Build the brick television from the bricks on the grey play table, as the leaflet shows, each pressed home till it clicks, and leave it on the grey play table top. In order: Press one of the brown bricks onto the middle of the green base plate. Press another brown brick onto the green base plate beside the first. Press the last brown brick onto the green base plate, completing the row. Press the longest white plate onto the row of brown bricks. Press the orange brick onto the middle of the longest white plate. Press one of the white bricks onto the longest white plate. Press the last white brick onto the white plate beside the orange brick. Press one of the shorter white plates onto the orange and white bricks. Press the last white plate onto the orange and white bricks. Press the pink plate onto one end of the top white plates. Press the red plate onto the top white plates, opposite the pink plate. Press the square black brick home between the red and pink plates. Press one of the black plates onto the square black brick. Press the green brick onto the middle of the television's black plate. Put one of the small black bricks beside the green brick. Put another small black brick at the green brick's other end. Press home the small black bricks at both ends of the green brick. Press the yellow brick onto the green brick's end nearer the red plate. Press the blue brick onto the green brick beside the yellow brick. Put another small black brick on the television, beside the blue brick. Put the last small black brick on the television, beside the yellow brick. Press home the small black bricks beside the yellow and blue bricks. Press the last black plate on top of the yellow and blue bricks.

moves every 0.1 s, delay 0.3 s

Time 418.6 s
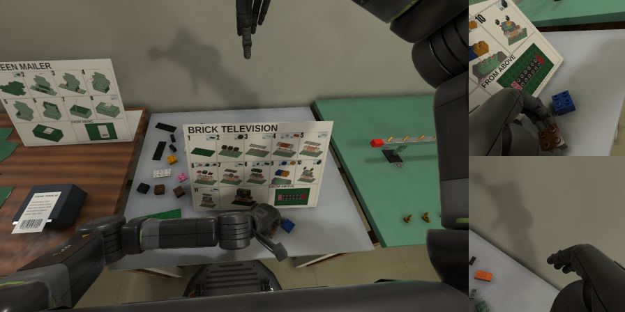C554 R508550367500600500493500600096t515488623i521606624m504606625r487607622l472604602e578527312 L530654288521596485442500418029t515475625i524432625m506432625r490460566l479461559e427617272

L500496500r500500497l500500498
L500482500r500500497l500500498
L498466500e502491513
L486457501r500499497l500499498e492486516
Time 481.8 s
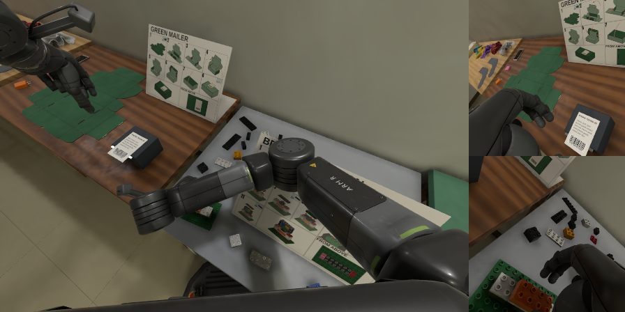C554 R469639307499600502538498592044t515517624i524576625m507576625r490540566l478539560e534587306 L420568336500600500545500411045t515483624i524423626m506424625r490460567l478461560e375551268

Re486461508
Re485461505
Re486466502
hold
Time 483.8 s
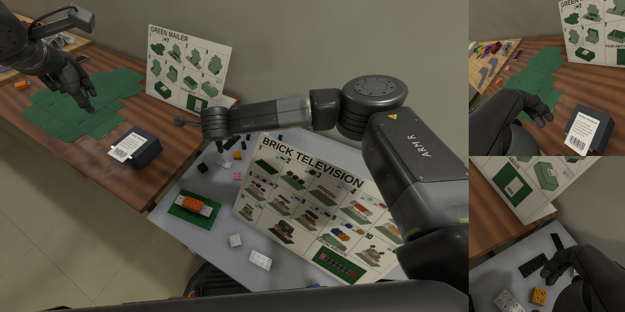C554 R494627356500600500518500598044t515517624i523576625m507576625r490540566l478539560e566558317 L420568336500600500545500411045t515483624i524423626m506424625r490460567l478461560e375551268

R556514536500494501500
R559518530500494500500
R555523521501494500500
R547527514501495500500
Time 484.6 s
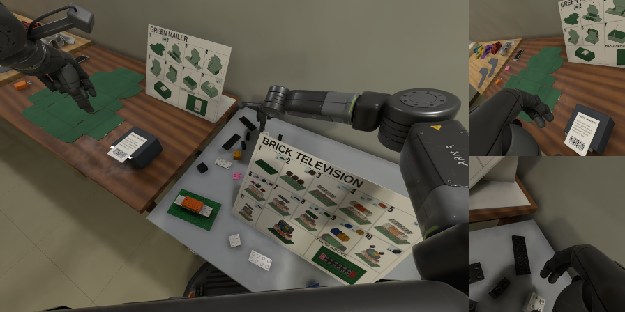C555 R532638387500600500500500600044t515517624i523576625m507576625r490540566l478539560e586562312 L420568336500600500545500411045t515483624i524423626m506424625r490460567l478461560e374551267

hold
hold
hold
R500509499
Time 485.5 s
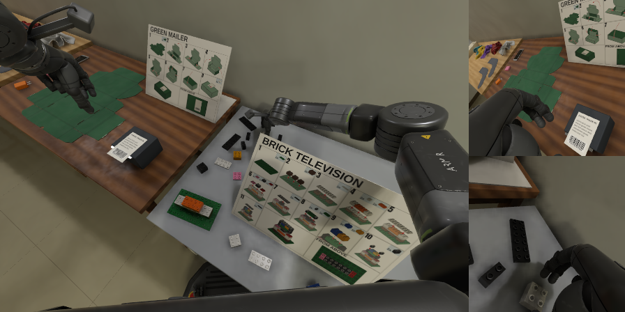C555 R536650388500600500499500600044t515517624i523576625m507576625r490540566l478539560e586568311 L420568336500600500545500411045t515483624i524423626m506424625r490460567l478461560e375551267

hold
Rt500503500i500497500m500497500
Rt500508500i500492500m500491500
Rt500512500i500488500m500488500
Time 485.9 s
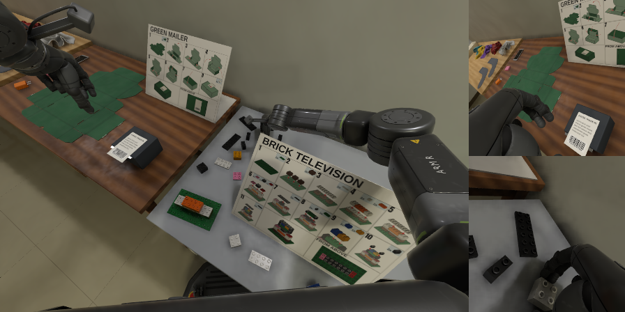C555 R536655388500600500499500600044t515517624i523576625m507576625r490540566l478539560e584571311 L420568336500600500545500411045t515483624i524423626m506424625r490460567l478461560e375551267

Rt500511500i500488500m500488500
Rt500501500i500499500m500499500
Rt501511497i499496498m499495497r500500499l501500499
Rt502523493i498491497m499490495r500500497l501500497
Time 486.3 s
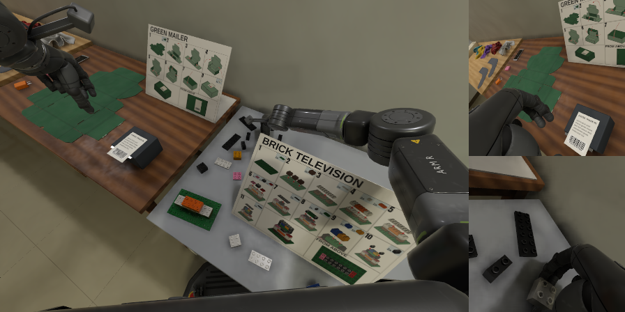C555 R536655388500600500499500600030t515524624i524569626m507568626r490540566l478539560e584571311 L420568336500600500545500411045t515483624i524423626m506424625r490460567l478461560e375551267

Rt503531489i498485495m499486494
Rt503529489m499486494r500500497l501500497
Rt503530489i498483495m499484494r500500497
R500496499r500500497l501501498
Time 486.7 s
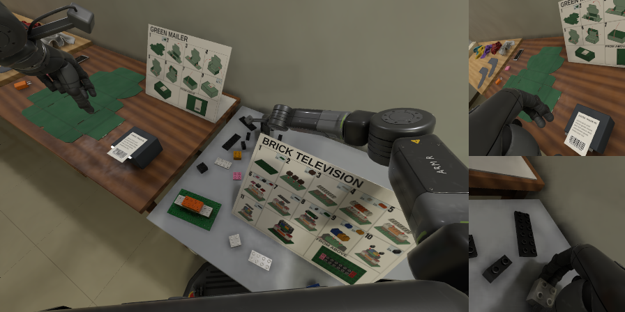C555 R536655388500600500500500600027t515525624i523567625m506566625r490540565l479539558e584571311 L420568336500600500545500411045t515483624i524423626m506424625r490460567l478461560e375551267

R500484499t502530489r500500497l500500498
R500471499
R499462498r500501497l500500498
R496463495500501500500
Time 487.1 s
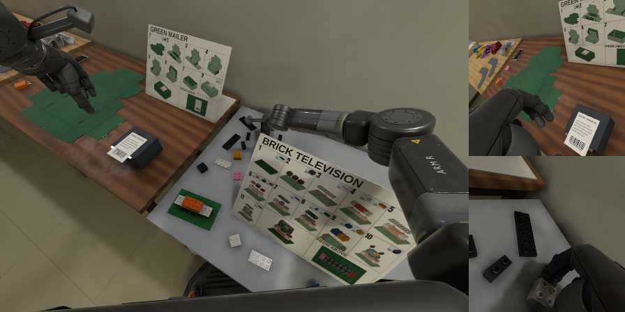C555 R536654388500600500499500600026t516526624i523567625m506566625r490540561l479539555e584571311 L420568336500600500545500411045t515483624i524423626m506424625r490460567l478461560e375551267

R491465491500502500500
R485469486499503500500m500484493r499501499l500501499
R481475481499504500500
R477479478500505500500
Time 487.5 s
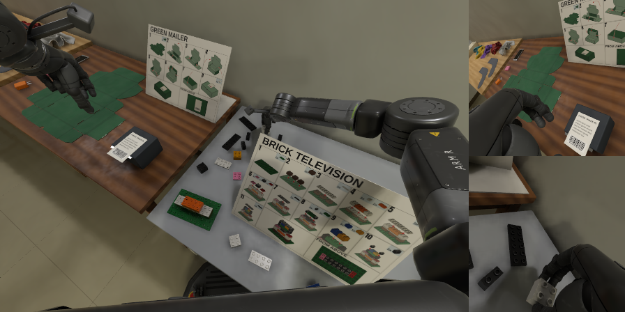C555 R535642388500600501500499600025t515526624i523567626m506566626r491541558l479540553e588564311 L420568336500600500545500411045t515483624i524423626m506424625r490460567l478461560e375551267

R475484476500505500500r500501499l500501499
R474488475500504500500
R473491474500504500500
R473493474500504500500
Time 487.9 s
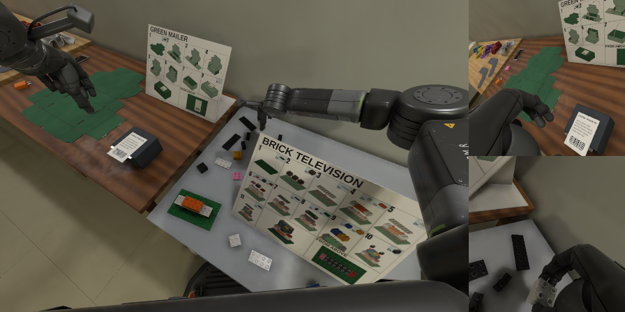C555 R528631381500600500506500600025t515526624i523567626m506566626r490541557l479541552e588559311 L420568336500600500545500411045t515483624i524423626m506424625r490460567l478461560e375551267

R472495474500504500500
R472497474499504500500
R472499474499504500500
R473501474500505500500
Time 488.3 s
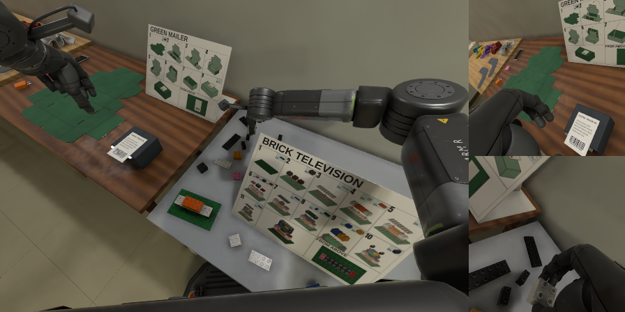C555 R517628371500600501512499599025t515526624i523567626m506566626r490542556l478541551e584557313 L420568336500600500545500411045t515483624i524423626m506424625r490460567l478461560e375551267

R473503474500505500500
R473504474500504500500
R473504474500504500500
R474505475500504500500
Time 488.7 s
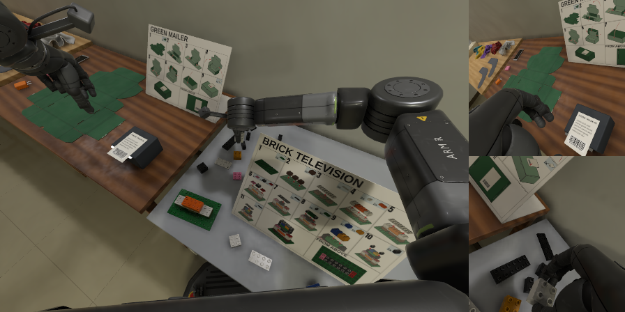C555 R506627361500600500518500598025t515526624i523567626m506566626r490542556l478541551e576558316 L420568336500600500545500411045t515483624i524423626m506424625r490460567l478461560e375551267

R474507475500504500500
R476507477500504500500
R485505485500503500500
R495501494
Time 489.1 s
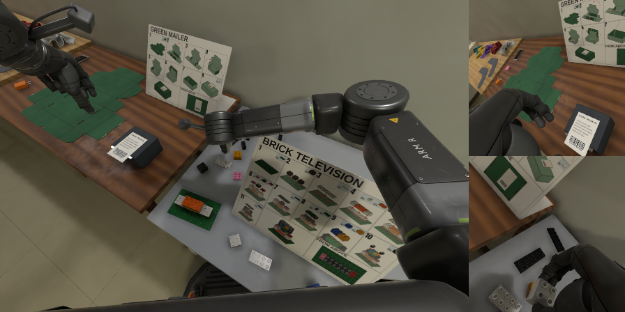C555 R495630351500600500523500597025t515526624i523567626m506566626r490542556l478541551e565561317 L420568336500600500545500411045t515483624i524423626m506424625r490460567l478461560e375551268

hold
hold
hold
B496503500
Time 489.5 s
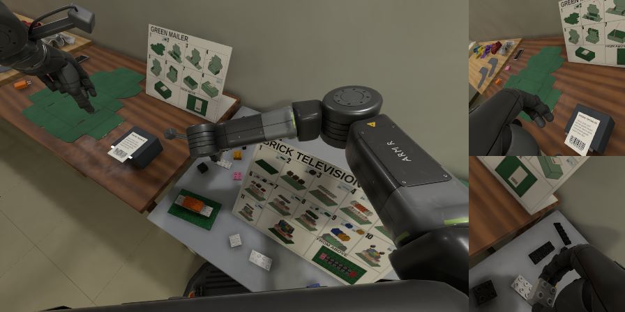C554 R488632345500600500528499596025t515526624i523567626m506566626r490542556l478541551e558564317 L420568336500600500545500411045t515483624i524423626m506424625r490460567l478461560e375551268

B487510500
B474519501
B464526501
B461527501
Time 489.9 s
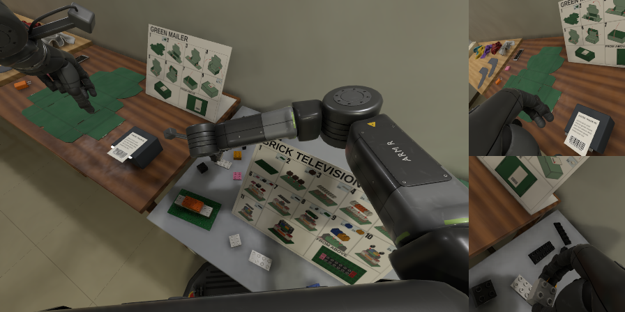C555 R488632345500600500527500596025t515526624i523567626m506566626r490542556l478541551e557563316 L420568336500600500545500411045t515483624i524423626m506424625r490460567l478461560e375551267

B467524501
B479515501
hold
hold
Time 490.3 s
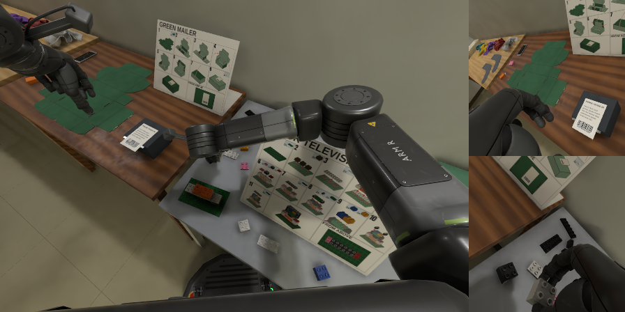C555 R488631344500600501527499596025t515526624i523567626m506566626r490542556l478541551e558563317 L420568335500600501545501411045t515483624i524423626m506424625r490460567l478461560e375551267

L505500506
hold
hold
hold
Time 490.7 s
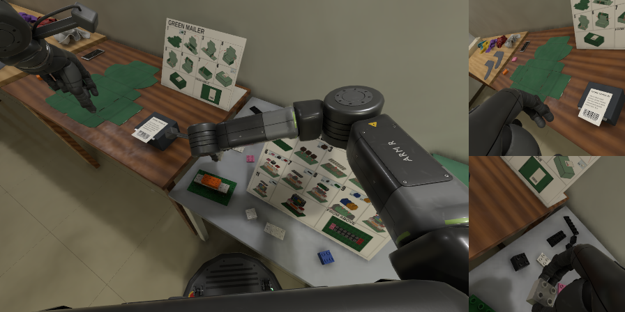C554 R489632346500600501527499596025t515526624i523567626m506566626r490542556l478541551e559564318 L421568337500600500545500411045t515483624i524423626m506424625r490460567l478461560e376551270

hold
hold
hold
hold
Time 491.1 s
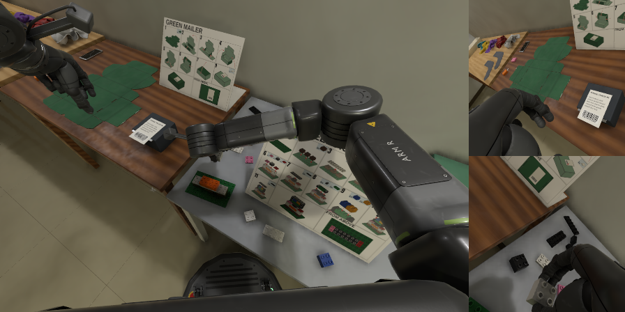C554 R488632345500600500527500596025t515526624i523567626m506566626r490542556l478541551e558563317 L420568336500600501545500411045t515483624i524423626m506424625r490460567l478461560e375551267

R486495487500503500500
R471492475500505500500
R459496465500507500500e456515493
R460505466500507500500e457532487
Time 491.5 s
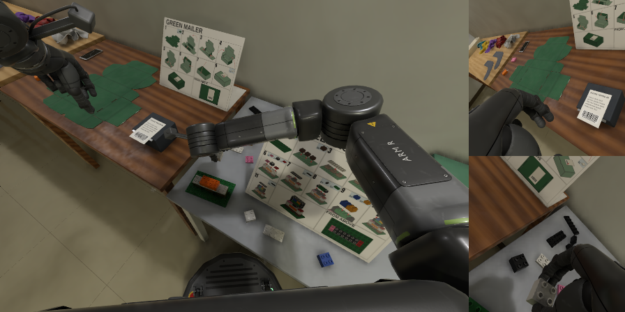C555 R488632345500600500527500596025t515526624i523567626m506566626r490542556l478541551e558563317 L420568336500600500545500411045t515483624i524423626m506424625r490460567l478461560e375551268

R471517473500505500500e468539484
R486524486500503500500e482530487
R497518495
hold
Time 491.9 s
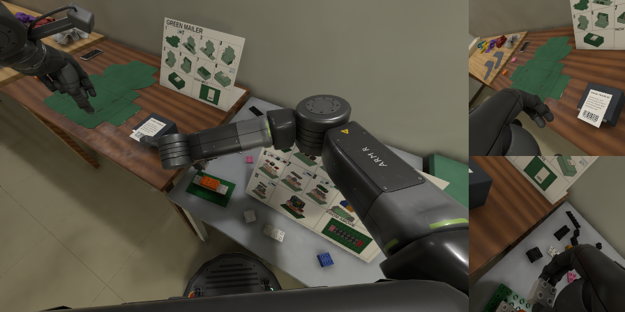C554 R474631334500600500535500594025t515526624i523567626m506566626r490542556l478541551e543569315 L420568336500600500545500411045t515483624i524423626m506424625r490460567l478461560e375551268

hold
hold
R499502500501498501500
R498506500501497501500
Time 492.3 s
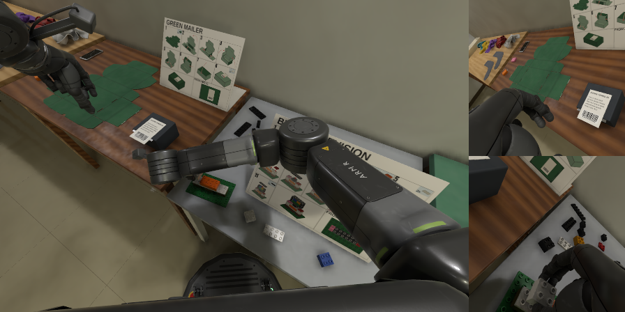C554 R470638330500600500538500593025t515526624i523567626m506566626r490542556l478541551e539577311 L420568336500600500545500411045t515483624i524423626m506424625r490460567l478461560e375551268

R500512500501497501500e501512496
R501514500e501519493
R502513499e501517494
R502508498
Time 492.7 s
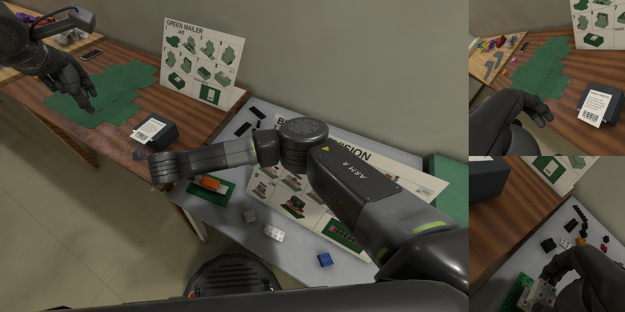C554 R470640330500600501536499593025t515526624i523567626m506566626r490542556l478541551e539578311 L420568336500600500545500411045t515483624i524423626m506424625r490460567l478461560e375551268

R502504499
R502502499
R501502499
R501502499t501530489i499484495r500501499
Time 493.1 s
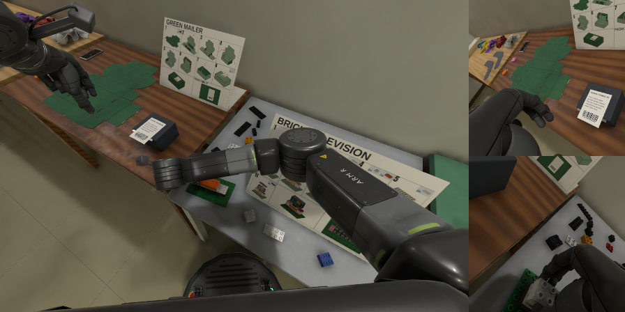C555 R470645330499600501535499594025t515526624i523567626m506566626r490542556l478541551e540583309 L420568336500600500545500411045t515483624i524423626m506424625r490460567l478461560e375551268

hold
hold
R501498499
R501497499
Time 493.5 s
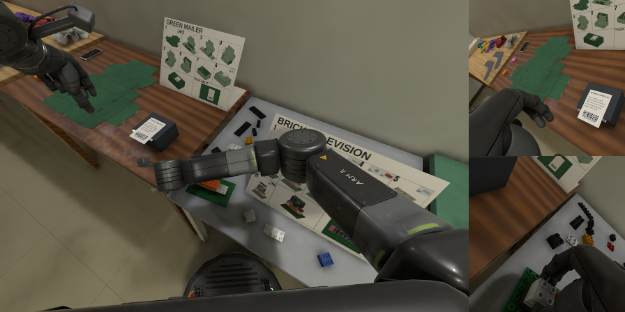C554 R470646330499600501535499594025t515526624i523566625m506566626r490542556l478541551e540584309 L420568336500600500545500411045t515483624i524423626m506424625r490460567l478461560e375551268

R501496499500501500500
hold
R501499500500501500500t504530489
R501501500
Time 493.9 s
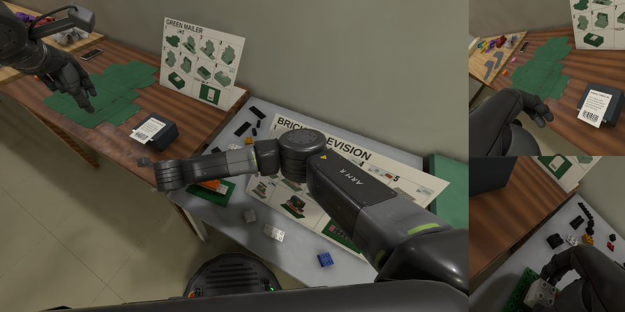C554 R470645330499600501534499594025t514526624i524566625m507566626r490543556l478541551e540583309 L420568336500600500545500411045t515483624i524423626m506424625r490460567l478461560e375551268

R501502499
R501502499
hold
hold
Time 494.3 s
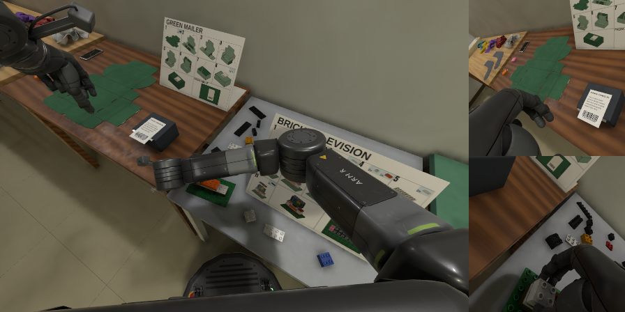C554 R470645330499600501536499593025t514526624i524566625m507566626r490543556l478541551e539583309 L420568336500600500545500411045t515483624i524423626m506424625r490460567l478461560e375551268

R501503499
R501506499
R501509499
R501510498
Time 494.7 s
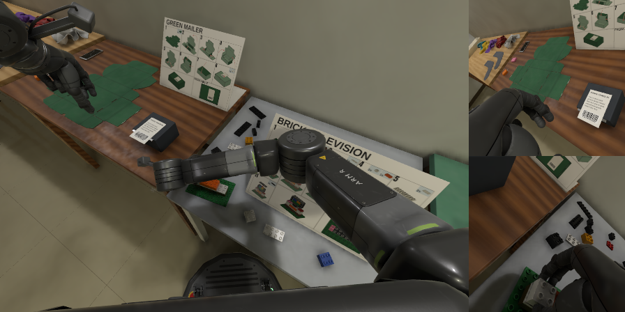C554 R470646331499600501536499593025t514525624i524566625m507566625r490543556l478541551e539584309 L420568336500600500545500411045t515483624i524423626m506424625r490460567l478461560e375551268

R501508499499500500500
hold
Rt504531489m499485494
R501508498
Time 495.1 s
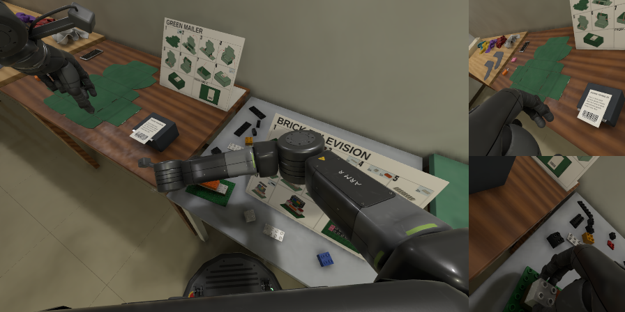C554 R470647331499600502536499593025t514525624i524566625m507566625r490543556l478541551e539584309 L420568336500600500545500411045t515483624i524423626m506424625r490460567l478461560e375551268

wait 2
R501503499t502516496i499492498m500492497
R500499499500500500500t500499500i500499500m500499500
R500499500i500501500m500501500
R500499499t500499500i500502500m500501500
Rt500499500i500502500m500502500
